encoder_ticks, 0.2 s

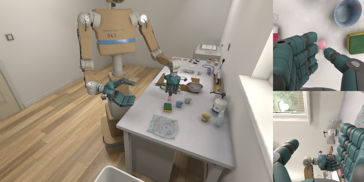R joints 13 7 76 97 -59 88, 588 -43 282, 48 88 -3, 0 -4 -100, 98, tips 0 -63 180, 43 61 183, 14 61 183, -14 61 183, -43 61 183. L joints 5 24 92 -157 99 -38, 406 395 93, -4 3 -100, 76 -65 -5, 13, tips 0 26 180, 43 -13 184, 14 -13 184, -14 -13 184, -43 -13 184. Torso joints 678. Camera 1334 -272 750, -81 29 -51, 34 94 0
2192,2132,2912,3148,1373,3045,98,0,-63,180,43,61,183,14,61,183,-14,61,183,-43,61,183,2107,2323,3092,258,3171,1613,13,0,26,180,43,-13,184,14,-13,184,-14,-13,184,-43,-13,184,678

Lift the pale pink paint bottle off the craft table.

2192,2132,2912,3148,1373,3045,99,0,-64,180,43,61,184,14,61,184,-14,61,184,-43,61,184,2108,2323,3091,257,3171,1612,15,0,27,180,43,-15,184,14,-15,184,-14,-15,184,-43,-15,184,678
